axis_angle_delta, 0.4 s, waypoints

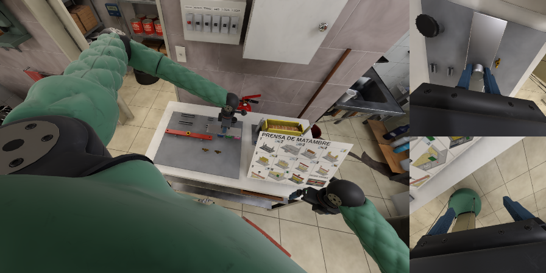R 412 -304 162, 0 0 -100, 0 -100 0, 110. L 615 171 154, -1 0 -100, -95 -32 1, 27. Base. Head 29 57. Camera 123 32 856, 47 26 -84, 48 -88 0

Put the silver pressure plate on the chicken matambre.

right position: 0.0 -0.1 0.0; rotation: 0.17 -0.97 -0.16 0.1
left position: 8.3 -11.9 3.9; rotation: -0.36 -0.61 0.70 0.8; gripper: 1.7
base: 0.0 0.0 0.0
